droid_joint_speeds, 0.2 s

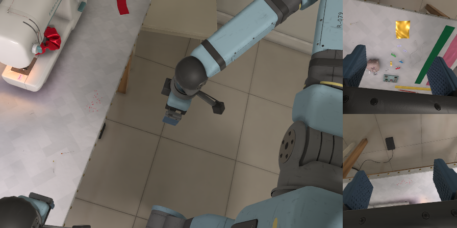R joints -4 104 -23 142 76 -61 53, 309 -427 962, 3 0 -100, 0 100 0, 94. L joints 82 14 -82 100 83 -97 85, 510 -26 1050, 0 0 -100, 0 100 0, 94. Torso joints 315. Camera 363 -24 1775, -6 -41 -91, -95 -26 18

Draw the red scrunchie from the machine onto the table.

[-0.09, -0.39, 0.22, -0.44, -0.24, -0.02, -0.27, 0.00, 0.00, 0.00, 0.00, 0.01, 0.00, 0.00, 0.00, 0.00, 0.000]
